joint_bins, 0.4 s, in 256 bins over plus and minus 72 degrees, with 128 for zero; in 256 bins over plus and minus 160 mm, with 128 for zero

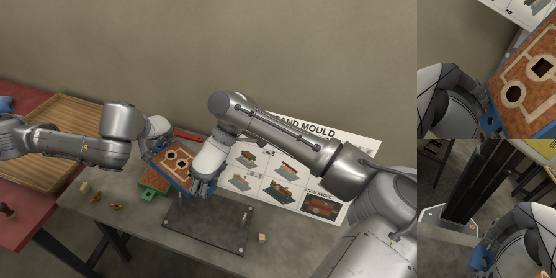R joints 77 53 -72 105 125 -87 -92, 517 -149 160, 0 0 -100, -92 38 0, 28, tips 15 28 134, 26 72 136, 7 72 136, -11 47 60. L joints 56 32 -61 122 27 -99 56, 596 39 163, 10 22 -97, -92 38 -1, 28, tips 15 -28 134, 25 -73 135, 6 -73 135, -11 -46 60. Torso joints 768. Base. Camera 198 -219 707, 66 17 -73, 32 -94 7

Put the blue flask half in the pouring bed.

125 138 128 131 126 113 105 33 128 128 128 128 128 128 128 128 128 128 128 128 140 111 115 127 131 103 163 33 128 128 128 128 128 128 128 128 128 128 128 128 129 128 128 128
